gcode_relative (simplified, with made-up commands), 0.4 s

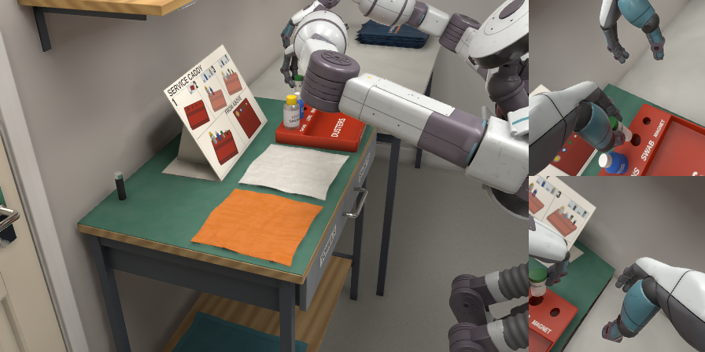R 781 -563 191, 0 0 -100, 100 7 0, 86, tips 22 4 154, 30 111 155, 6 111 154. L 751 -389 134, 0 0 -100, -87 49 0, 20, tips 21 -37 153, 30 -78 155, 6 -77 154. Base. Camera 329 1274 799, 27 -81 -51, -95 -30 -3

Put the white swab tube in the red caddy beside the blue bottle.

T1 G91 G1 X0.0 Y0.0 Z0.0 A0.0 B0.0 C0.0 S86.7
T2 G91 G1 X-6.7 Y-3.1 Z-6.4 A0.0 B0.0 C0.0 S5.0
